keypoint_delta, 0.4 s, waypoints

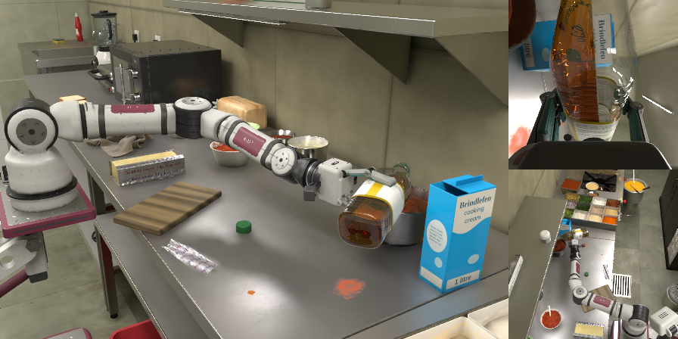R 243 392 859, 67 2 -74, -5 -100 -8, 71. Camera 545, 0 36 93, 100 1 0

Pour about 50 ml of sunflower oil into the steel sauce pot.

R503509502502500507494516493
